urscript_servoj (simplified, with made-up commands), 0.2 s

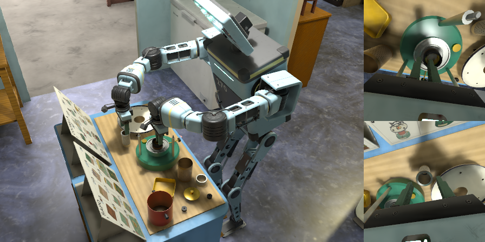R joints 101 19 -90 64 86 -85 45, 598 -138 129, 0 0 -100, -1 -100 0, 60. L joints 109 14 -102 88 -88 78 -106, 482 24 134, 0 0 -100, 1 -100 0, 17. Torso joints 473. Base. Camera 937 1118 1247, -36 -68 -64, -89 45 2
right: servoj([1.7625, 0.3329, -1.5781, 1.1112, 1.4957, -1.4820, 0.7924])
right: rq_move(117)
left: servoj([1.8971, 0.2443, -1.7811, 1.5329, -1.5405, 1.3664, -1.8439])
left: rq_move(215)
set_torso([0.473])
set_base([0.000, 0.000, 0.0000])

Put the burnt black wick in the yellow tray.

right: servoj([1.7641, 0.3337, -1.5776, 1.1129, 1.4956, -1.4829, 0.7935])
left: servoj([1.8787, 0.2397, -1.8001, 1.5250, -1.5571, 1.3412, -1.8436])
